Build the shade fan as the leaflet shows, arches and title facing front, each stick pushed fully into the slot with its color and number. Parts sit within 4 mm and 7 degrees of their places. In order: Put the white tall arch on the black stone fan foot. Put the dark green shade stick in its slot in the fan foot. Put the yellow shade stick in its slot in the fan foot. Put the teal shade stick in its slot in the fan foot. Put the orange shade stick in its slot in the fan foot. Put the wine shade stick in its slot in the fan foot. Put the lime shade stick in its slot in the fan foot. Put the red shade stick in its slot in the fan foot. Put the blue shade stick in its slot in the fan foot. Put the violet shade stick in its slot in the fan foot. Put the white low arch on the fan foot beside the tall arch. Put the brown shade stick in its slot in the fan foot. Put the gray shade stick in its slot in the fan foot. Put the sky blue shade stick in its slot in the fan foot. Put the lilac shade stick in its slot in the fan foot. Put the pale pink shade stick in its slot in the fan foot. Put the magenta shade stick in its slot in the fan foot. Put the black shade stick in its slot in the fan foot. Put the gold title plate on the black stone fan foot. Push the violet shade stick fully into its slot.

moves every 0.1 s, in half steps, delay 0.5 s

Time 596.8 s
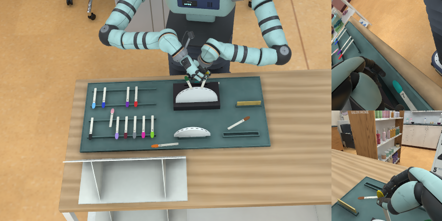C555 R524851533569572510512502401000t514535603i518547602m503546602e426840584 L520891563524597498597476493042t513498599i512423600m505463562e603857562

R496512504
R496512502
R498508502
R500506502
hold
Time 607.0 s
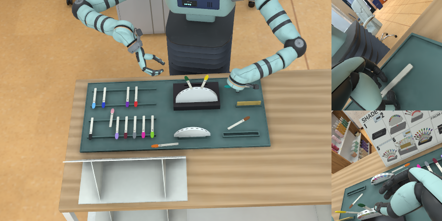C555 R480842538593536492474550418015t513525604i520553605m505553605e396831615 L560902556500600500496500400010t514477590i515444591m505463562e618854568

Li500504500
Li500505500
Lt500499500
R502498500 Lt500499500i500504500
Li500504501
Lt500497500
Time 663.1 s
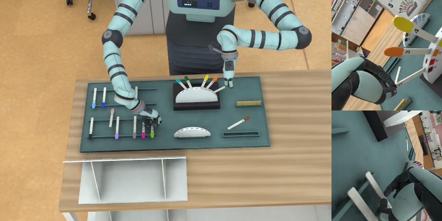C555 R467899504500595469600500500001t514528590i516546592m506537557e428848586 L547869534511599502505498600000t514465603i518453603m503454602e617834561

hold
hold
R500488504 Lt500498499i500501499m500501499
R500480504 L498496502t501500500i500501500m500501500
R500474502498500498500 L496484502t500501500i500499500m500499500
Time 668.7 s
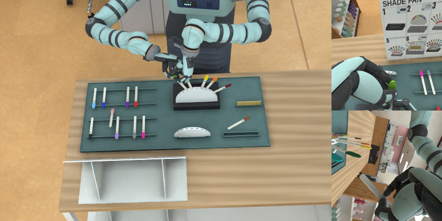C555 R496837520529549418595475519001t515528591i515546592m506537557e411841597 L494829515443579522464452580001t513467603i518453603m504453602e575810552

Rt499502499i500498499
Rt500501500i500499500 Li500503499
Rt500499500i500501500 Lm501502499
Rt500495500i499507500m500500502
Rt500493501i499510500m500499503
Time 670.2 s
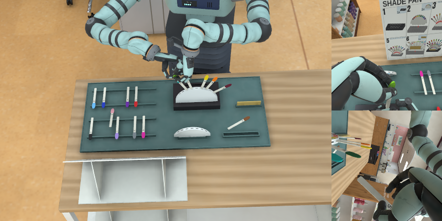C555 R495836521529549418595475519010t515523591i515556592m506536562e410841598 L494829515443579522464451580000t513466604i518455602m504455601e575810552

R430548548541502513500 L546472499477514511500
R423570539545502515500 L558466503470520515500
R422582529547500516500 L561494529468522518500e590562506
R423588523547502516500 L560528557463524520500
R425592519546502517500 L550552570461526520500
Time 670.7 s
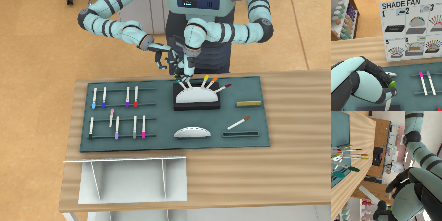C555 R483838534524566429597478513010t515523591i515556592m506536562e401833607 L498826515441578519470457585000t513466604i518455602m504455601e579811552

R430596516546502517500 L538562571464526518500
R434602512544502517500 L526562557470522517500
R443602509545502515500 L515556540476518513500
R457594507539502515500 L508544521487512509500
R473580505531502514500 L503532508494506503500
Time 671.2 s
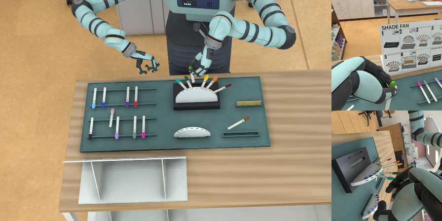C555 R463860542513590459599487505010t515523591i515556592m506536562e396831617 L512830524432573507493484598000t513466604i518455602m504455601e605829556

R488560503521502509500 L502518504
R496540502509502505500
R500518502
R502504502500500502500
R502498502
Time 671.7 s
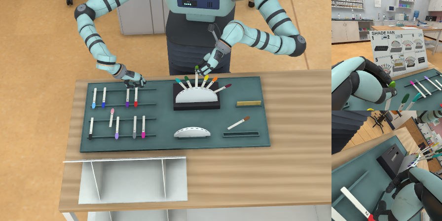C555 R449887545501600495600499500010t515523591i515556592m506536562e399837612 L516844533425567503507504600000t513466604i518455602m504455601e616849565

hold
R502498502
R502512502500500498500e503504494 L500498502504504498500e494504497
R502524500500498496500 L500500502508508497500
R502524500 L500500500510510497500
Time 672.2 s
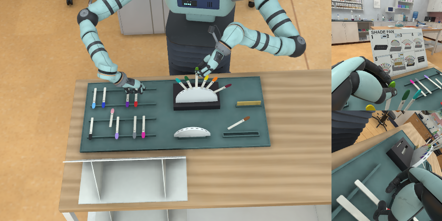C555 R449893545498600500600502500010t515523591i515556592m506536562e401840610 L516844533425567503507504600000t513466604i518455602m504455601e616850565

R502518502498500500500 L500500498510510497500
R502510502 L500500500510508497500
L500500502510508497500
L502500502510510497500
L502500500508508499500
L500500500504504498500
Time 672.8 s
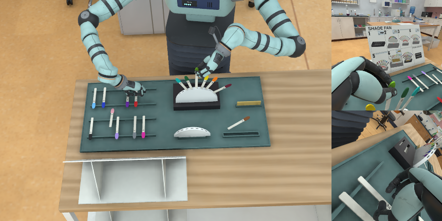C555 R449899545500600500600500501010t515523591i515556592m506536562e401843610 L515845533427568512513497599000t513466604i518455602m504455601e616848564

L500498502
L502496502500500500500
hold
Rt500503500i500497500 L502498502
R502496504t500505500i500495500 L500502502500502500500
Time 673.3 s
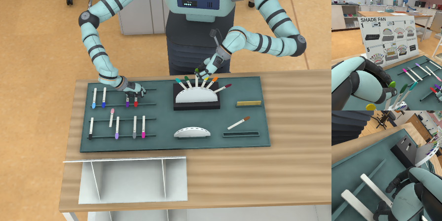C555 R449900545500600499600500500010t515523591i515556592m506536562e402843610 L515846533430567523521488597000t513466604i518455602m504455601e616847564

L500506500502504500500
R500496502i501495500 L500506500502504500500
R500496502i501495500 L500504502
Rt500501500i501495500 L502504502
Rt500501500i501495500 L502504502
Rt500499499i500499499 L500504502
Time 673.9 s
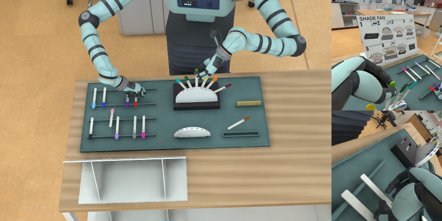C555 R449899545500600499600500500004t515527591i515552592m506536562e401843610 L515847533431567525522487597000t513466604i518455602m504455601e616847564

Rt500502498i500498498m499500499 L500506502
Rm500500497
Rt500504499i500497499
Rm500500497
Rm500500497
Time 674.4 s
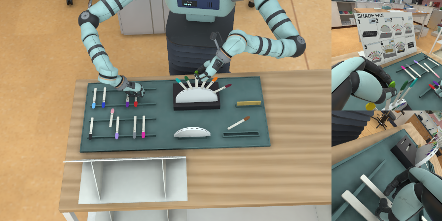C555 R449899545500600499600500500001t515528591i516547592m506536562e401843610 L515849533431567526523486596000t513466604i518455602m504455601e616849564

L502498502
Rm500500498 L502502502
L502508502
L500512502
L500512502
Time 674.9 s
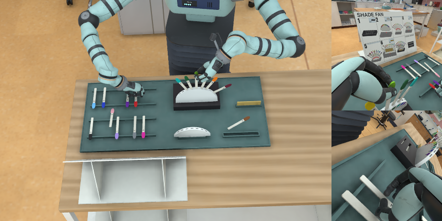C555 R449899545500600499600500500001t514528591i515546592m505537558e401843610 L515850533431567526523486596000t513466604i518455602m504455601e616849564

L500512502
L502510502
L502506502
hold
L500500502
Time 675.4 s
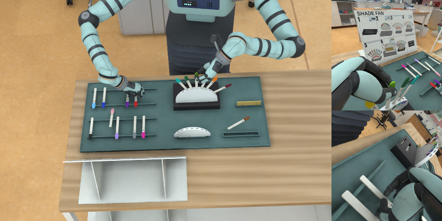C555 R449899545500600499600500500001t514528591i515546592m506537557e401843610 L515852533431567526523486596000t513466604i518455602m504455601e616851565

hold
hold
R502490502 Lt500497499i500502499
R502480502 L502498502t500499500i500501500m500501500
R502474500498498500500 L510490499t500501500i500499500m500499500
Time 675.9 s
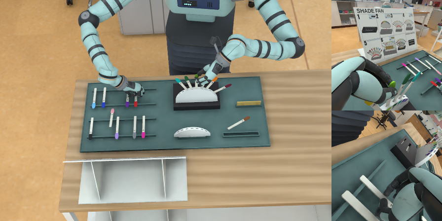C555 R449899545500600499600500500001t514528591i515547592m506537557e401843610 L515855533431567526523487596000t514466604i518455602m504455600e616852566

R504468502496496502500 L521480496t500501500i500498500m500498500
R516452504489492507500 L523474495500500498500t500502500i500498500m500497500
R532438506481484510500 L519470494503500492500i500498500m500499500
R559430509475478511500 L514460498506500483500t500502500
R583426510468474512500 L508448499511502473500t500505500i501496502m500498503
R599432512466472514500 L504436502514502463500t499505500m501495503
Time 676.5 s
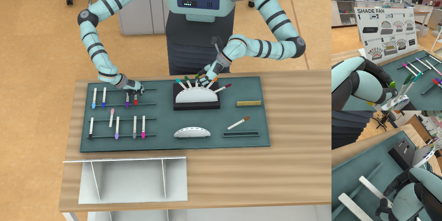C555 R450893545499600497600501503001t514528591i515547592m506537557e401840610 L518852532431568526523486596002t514468604i518453602m504454600e618851566

R608440511466470516500 L502424504517502456500i502496502m501495503
R609444511466470516500 L501418508518502452500m501496502
R611446513466470514500 L498424514518504452500t500501500i501498501
R611448513466470514500 L495460524517504454500m500498501
R609448513466472514500 L495500530517502454500
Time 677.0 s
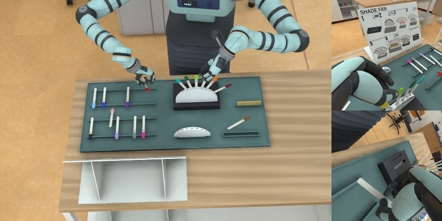C555 R467876546491595471597516521001t514528591i515547592m506537557e402833606 L521842532446578533520474594009t513472604i518450603m504451603e615832560

R603450512468472512500 L495530524515502457500
R592452509471474511500 L496542518512502463500
R570462508477482509500 L496536516509502473500e459498493
R547472508483488506500 L498520514506502481500e470504495
R524484505492492503500 L499508508e484500498
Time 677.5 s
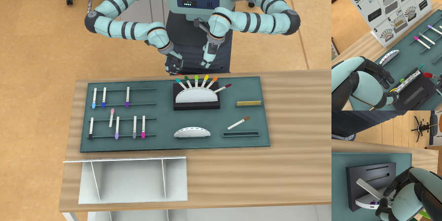C555 R501860548491576436582542538001t514528591i515547592m506537557e417826588 L521831537489586550504450586015t513474604i520447605m505447605e598803556

R506492503 L500500504500500498500e492498499
Le496506498
hold
hold
hold
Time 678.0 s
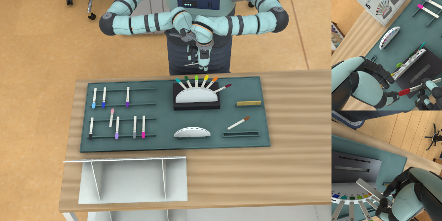C555 R515852549495565424573554541001t514528591i515547592m506537557e431819580 L521838540506583556494444583015t513474604i520447605m505447605e589800555

hold
L500496504
hold
hold
hold
L503504508502498504500
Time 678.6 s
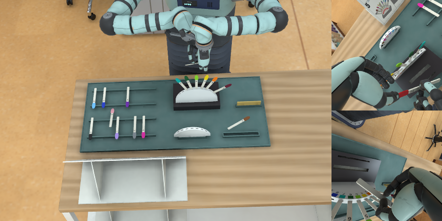C555 R515852549495565424573554541001t514528591i515547592m506537557e431819580 L521838540506583556494444583015t513474604i520447605m505447605e589800555

L504510515503496510500
L506516517503496510500
L504520517503498506500
L502518516
L500518516
L499510512
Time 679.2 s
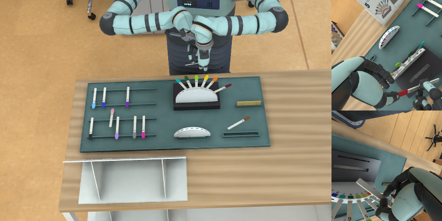C555 R515852549495565424573554541001t514528591i515547592m506537557e431819580 L521839541502582557495443582015t513474604i520447605m505447605e591802554

hold
hold
hold
Lt500497500i499503499m499503499
hold
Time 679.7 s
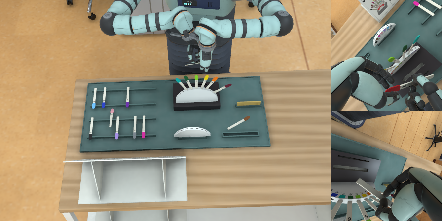C555 R515852549495565424573554541001t514528591i515547592m506537557e431819580 L522844545499581558496442581015t513474604i520447605m505447605e594806554

Lt500496500i499503499m499503499
Lt500496500i499503499m499503499
Lt500495499i499503499m499503499
Lt501495499i499503499m500503499
Lt501494499i500503499m500503499
Lt501495499i500503499m500503499
Lt501495498i500503498m500503498
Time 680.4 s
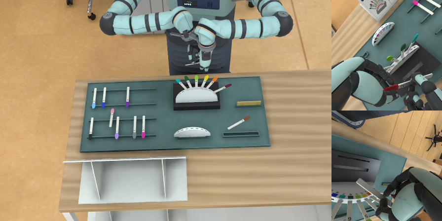C555 R515852549495565424573554541001t514528591i515547592m506537557e431819580 L522844545499581558496442581007t513470604i518451604m504450604e594806554

Lt501494498i500503499
Rt502503498m500501499 Lm500503499
Lt500494498
Rt501503499i500498499
Rt500501500i500499500m500499500
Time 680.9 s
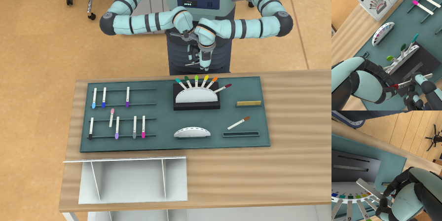C555 R515852549495565424573554541001t514528591i515547592m506537557e431819580 L522844545499581558496442581000t514465603i518453603m503453603e594806554

Rt499500500i500501500m500499501
Rt499498500i500502500
Ri500503500
Rt500494500i499507500m500500502
Rt500496500i499507500m500500504
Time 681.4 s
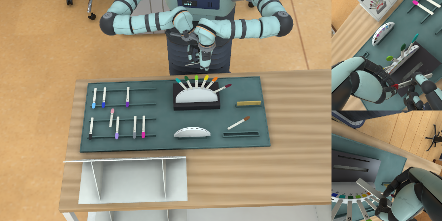C555 R515852549495565424573554541001t515528591i515547592m506537556e431819580 L522844545499581558496442581000t514465603i518453603m503454603e594806554

Rm500500504
Rm500500504
hold
R500496504
R500488514
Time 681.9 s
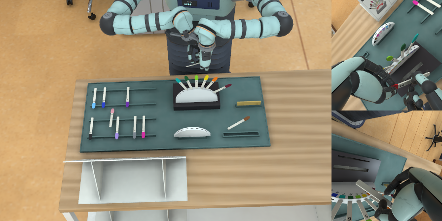C555 R515852549495565424573554541008t514524591i515553592m506536558e431819580 L522844545499581558496442581000t514465603i518453603m503454603e594806554

R501478524
R498472532502502498500
R488472533504506496500 L504498502498500500500
R459482527511510495500 L516500498490502499500
R427494520517514494500 L531502490482506498500
R400508508521518492500 L552502482472508497500
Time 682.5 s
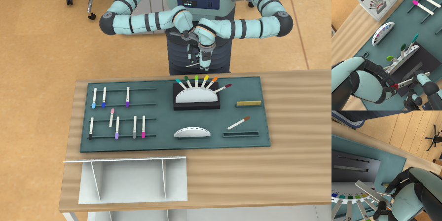C555 R515851550495565424573554541010t514523591i514555592m506536562e431817580 L522844545499581558496442581000t514465603i518453603m503454603e594806554

R387518499523520491500 L571502476462510496500
R384526492525520489500 L586502474456512495500e580530523
R385530487525520491500 L588506474454512495500e583536530
R385534483523520491500 L563520477460512495500e561536525
R385536483523520491500 L532530484468510496500e531544512
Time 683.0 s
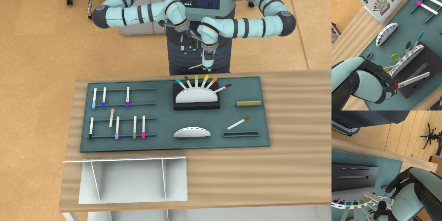C555 R503847557492572431579547539010t514523591i514555592m506536562e417815589 L527845542501587550498450587000t514465603i518453603m503454603e601806556

R383540480525522491500 L505530493480506498500
R386540479525522493500 L488524499490502497500
R388542479523520493500 L488512503
R389546481523520491500 L496502504
R391548481523520491500
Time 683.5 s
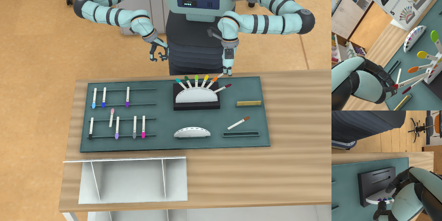C555 R471856554489587451590529532010t514523591i514555592m506536562e398821612 L547850534508599512507488599000t514465603i518453603m503454603e619815562

R396550480521520492500
R400556478523522493500
R406562479523520493500
R427562483519516494500
R451558490514514498500
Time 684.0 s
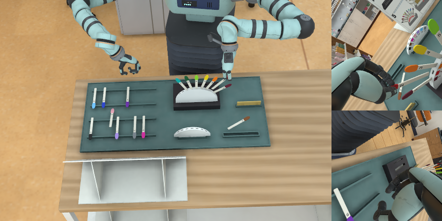C555 R436871548492597477598512517010t514523591i514555592m506536562e394825620 L545854533510599505509494599000t514465603i518453603m503454603e618818561

R476548495510510499500
R494534499
R502518502
hold
hold
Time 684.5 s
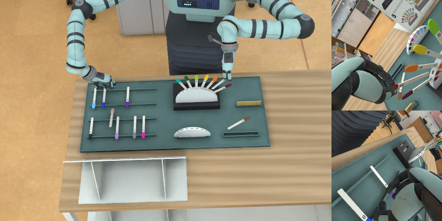C555 R414888544498600498600502502010t514523591i514555592m506536562e398834613 L545854533510599505509494599000t514465603i518453603m503454603e618818561

hold
hold
hold
L502498500
hold
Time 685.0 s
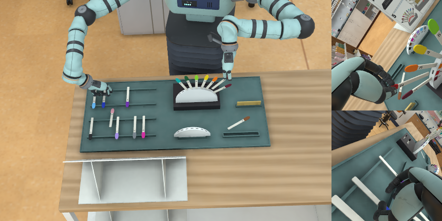C555 R413893544498600500600502500010t514523591i514555592m506536562e399837612 L545854533510599505509494599000t514465603i518453603m503454603e618818561

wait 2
R502506502500500498500 L495504505498500500500
R504516502 L489510507496500500500
R504520502500500498500 L491510505
R504518502500500498500 L496506504
R504514502 L498504502
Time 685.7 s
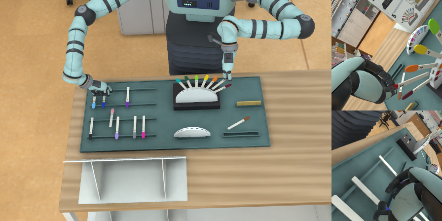C555 R413893544498600500600502500010t514523591i514555592m506536562e399837612 L545855533510599505509494599000t514465603i518453603m503454603e618818561

R502510502 L500504502
R502504502 L498504502
L496504504
hold
hold
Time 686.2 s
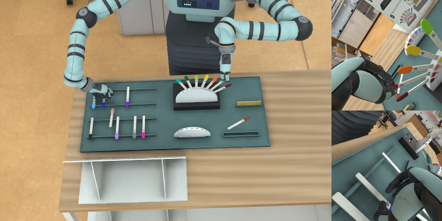C555 R413899544500600500600500500010t514523591i514555592m506536562e400840611 L543857533510599503509496600000t514465603i518453603m503454603e616819560

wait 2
Rt500503500i500496500 L498500502
R504496500t500505500i500494500 L494506501
Ri501494500 L492508501
R502498502i501494500 L494510501
Ri501494500 L494510501
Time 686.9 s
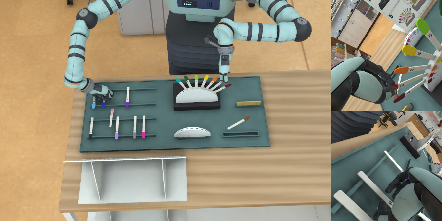C555 R413900544500600500600500500010t514523591i514555592m506536562e400840611 L542859534510599503509496600000t514465603i518453603m503454603e615820560

Rt500501499i500494499 L494506503
Rt500499499i500498498 L496502504
R502496502t501501498i501498497m500500498 L500500502
Rm500500497
Rt501504498i501497499 L500500502
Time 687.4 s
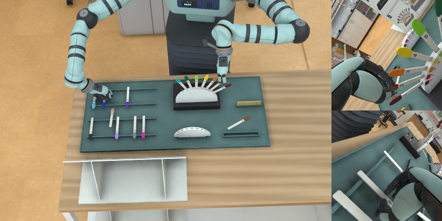C555 R414900544500600500600500500002t514528591i515548593m506536562e400841611 L540862533510599503509496600000t514465603i518453603m503454603e613822558

Rt500504499i500497500m500500497
Rm500500497
R502496502 Lt501496498i500502499
R502490502m500500498 Lt500499500i500501500m500501500
R502482502m500501499 L500498502t500501500i500499500m500499500
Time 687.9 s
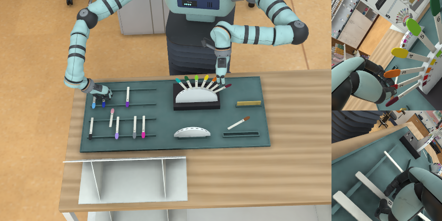C555 R414900544500600500600500500001t515527590i516546591m506536560e400841611 L540862533510599503509496600000t514465603i518453603m503454602e612822558

R502478504 L498484502t500501500i500498500m500498500
R502476504 L498470502t500501500i500498500m500497500
R504472504496500500500 L498462500500498502500t500502500i500498500
R507466505492500499500 L496456496503496506500t500503500
R522454499484498500500e488476519 L486444486508494515500t500506500i501497501m501497501
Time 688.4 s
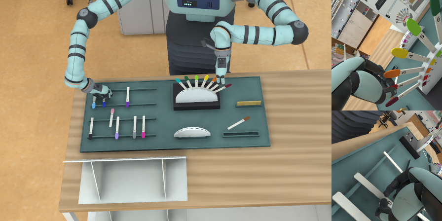C555 R414898544500600500600500500001t514528590i516545592m506537556e400840611 L539862533510599503509496600000t513466604i519453603m503454603e612823558

R543444491476498501500 L471436472511490523500t500506501i501497502m501496502
R567438482468500500500 L451434456515484530500m502496502e463494486
R588438472460502499500 L432440448516482536500t500503501e446502480
R598444467456502495500 L413454450516482538500i500499501e434510478
R602450468455502493500 L402474456516482538500e420522477
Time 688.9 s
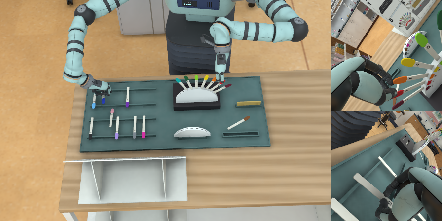C555 R416890544500600493600500501001t514528590i516545592m506537556e397835615 L537852532504600507506493600006t513469603i519450603m503451603e611816558

R608456468453504488500 L395498472516482538500
R610462473452504484500 L392518489515480540500
R601466480454502483500 L395534506515480540500
R590468486458502483500 L399546518515480540500m500499501
R569472492468502484500 L409548524516482538500
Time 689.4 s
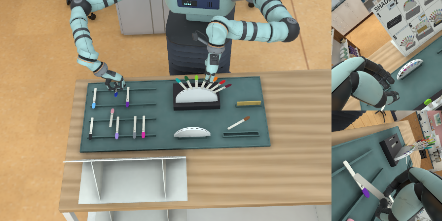C555 R436876536500592461600500499001t514528590i516545592m506537556e394832620 L518838520474594520496478598015t513474605i520447605m505447605e595816553

R547478495477500487500 L419540523514484534500
R527488497 L434526514509488525500
R510494499494500497500 L453512507506492519500
R504496502 L477504503
L496498504500498504500
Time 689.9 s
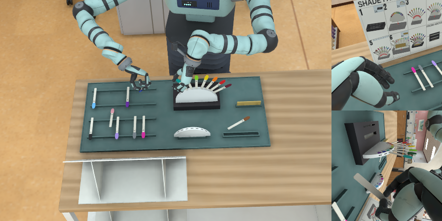C555 R464865528510567426599485499001t514528590i516545592m506537556e396840619 L485847520436572527490457590015t513475605i519447606m505446605e579829551

hold
hold
L500498504503494494500
L495498505505488489500
L493496507506486485500
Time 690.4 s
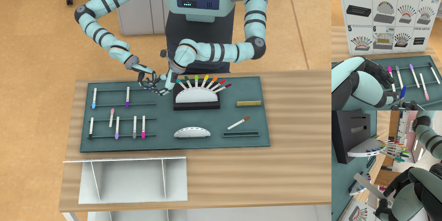C555 R467864527512562422598481500001t514528590i516545592m506537556e397842619 L473851521425561526490451586016t513475605i519447606m505446606e573835552

L493496505506484481500
L493496505508482481500
L493496507508482483500
L495496507506484483500
L495498505506484481500
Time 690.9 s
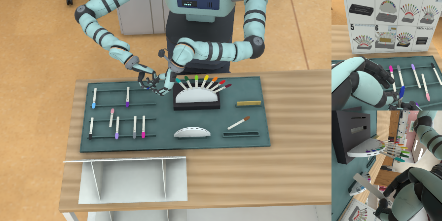C555 R467864527512562422598481500001t514528590i516545592m506537556e397842619 L472851522428565523480449584016t513475605i519447606m505446606e569831552

L493502505506486483500
L491506505506488487500
L487514507
L485518508
L493514505
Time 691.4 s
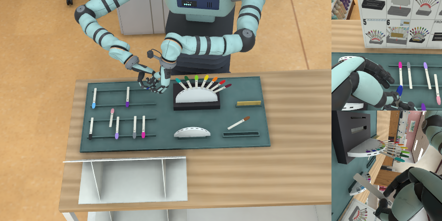C555 R467864527512562422598481500001t514528590i516545592m506537556e397842619 L470852523437576517458449575016t513475605i519447606m505446606e558822554

L500502502
hold
hold
hold
hold
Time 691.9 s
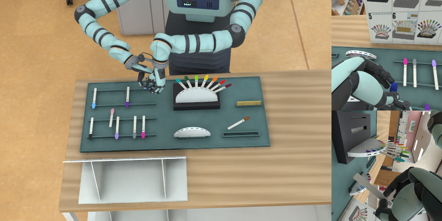C555 R467864527512562422598481500001t514528590i516545592m506537556e397842618 L467856524441579516451449571016t513475605i519447606m505446606e551821556

L504496502
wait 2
Lt499498500i499501500m499502500
Lt500495499i499503499m499503499
Lt500495499m499503499
Lt501495499i499503499m499503499
Lt501496499i500503499m499503499
Lt501496499i500503499m499503498
Lt501496499i500503499m500503498
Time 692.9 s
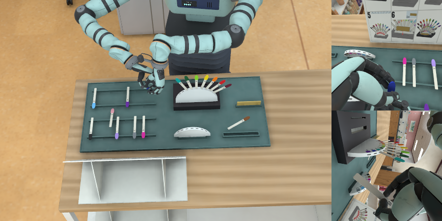C555 R467864527512562422598481500001t514528590i516545592m506537556e397842618 L466856524441579516451450571011t513472604i519448605m505448605e551821556

Li500503499m500503499
Rt501504498 Lt500497500i499503499m500503499
Li499503499m500503499
Li499503499
Lm500503498
